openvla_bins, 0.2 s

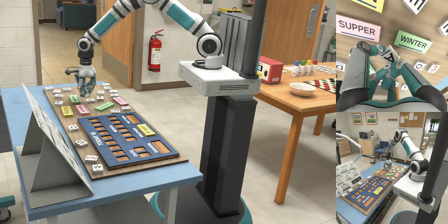R -426 -103 1808, -10 92 38, 22 -36 91, 35, tips 0 -38 147, -20 7 93, 12 16 148, -11 16 147, 13 4 122. Base. Camera 684, 7 -93 -37

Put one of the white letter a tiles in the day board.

153 144 92 134 77 109 33 128 128 128 128 128 128 128 128 128 128 128 128 128 128 128 128 128 128
